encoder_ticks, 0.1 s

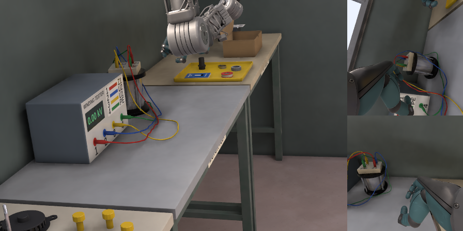R joints -32 84 -63 127 -70 -52 165, 131 -282 943, 14 46 -88, 95 -30 0, 12, tips 17 28 106, 17 67 108, 6 43 74, -10 40 66. L joints -9 14 -91 108 -71 -98 45, 155 -20 986, 45 48 -76, -86 47 -21, 30, tips 16 -16 107, 16 -78 108, 6 -43 74, -10 -40 66. Torso joints 573. Base. Camera -439 1825 1422, 29 -90 -31, -96 -28 -9
1680,3000,1326,3495,1247,1452,3923,12,17,28,106,17,67,108,6,43,74,-10,40,66,1950,2213,1010,3279,1245,931,2560,30,16,-16,107,16,-78,108,6,-43,74,-10,-40,66,573,0,0,2048

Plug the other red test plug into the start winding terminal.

done
